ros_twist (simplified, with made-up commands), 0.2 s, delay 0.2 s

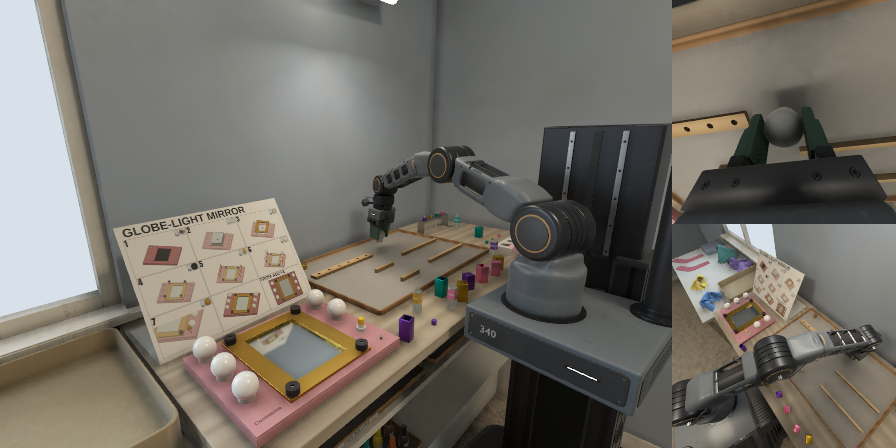R -70 -632 73, 3 -14 -99, -99 -12 -1, 42. Base. Camera 818 289 450, -58 -77 -25, -80 61 -3

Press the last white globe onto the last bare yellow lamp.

twist: {linear: {x: 0.139, y: 0.127, z: 0.087}, angular: {x: 0.00, y: 0.00, z: 0.00}}
gripper: {position: 0.032}
cmd_vel: {linear: {x: 0.000, y: 0.000}, angular: {z: 0.00}}
